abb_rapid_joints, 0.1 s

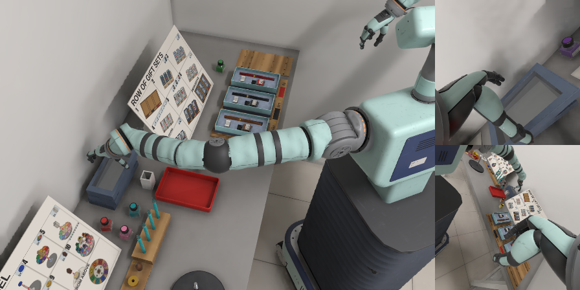R joints 153 70 -128 124 -33 42 124, 359 -77 328, 0 0 -100, 8 100 0, 23, tips 12 15 105, 13 64 106, 5 36 62. L joints 15 90 -26 44 106 -47 28, 360 821 101, 0 0 -100, -60 -80 0, 81, tips 13 20 98, 18 -98 98, 4 -99 100. Torso joints 239. Base. Camera -441 742 1142, 57 -21 -79, -35 -94 0
T_ROB_R: MoveAbsJ [153.3,69.8,-128.5,124.2,-32.8,42.5,123.6], vmax, fine, tool0;
T_ROB_R: g_MoveTo 22.7;
T_ROB_R: Set_thumb [12.4,14.8,104.7];
T_ROB_R: Set_index [12.6,63.9,105.6];
T_ROB_R: Set_middle [5.4,36.4,62.3];
T_ROB_L: MoveAbsJ [15.0,89.8,-25.8,44.2,106.5,-47.3,27.9], vmax, fine, tool0;
T_ROB_L: g_MoveTo 80.6;
T_ROB_L: Set_thumb [13.1,20.1,97.8];
T_ROB_L: Set_index [17.8,-98.4,98.1];
T_ROB_L: Set_middle [3.5,-99.2,99.7];
Set_torso [239.2];
Set_base [0.0,0.0,0.0];

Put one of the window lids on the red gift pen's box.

T_ROB_R: Set_thumb [13.1,14.0,104.8];
T_ROB_R: Set_index [13.1,64.4,105.6];
T_ROB_R: Set_middle [5.4,36.5,61.6];
T_ROB_L: MoveAbsJ [14.7,89.9,-25.8,44.6,106.4,-47.1,28.4], vmax, fine, tool0;
T_ROB_L: Set_thumb [13.1,20.3,97.7];
T_ROB_L: Set_index [17.1,-98.5,98.5];
T_ROB_L: Set_middle [3.5,-99.5,99.4];
Set_base [-0.1,0.0,0.0];
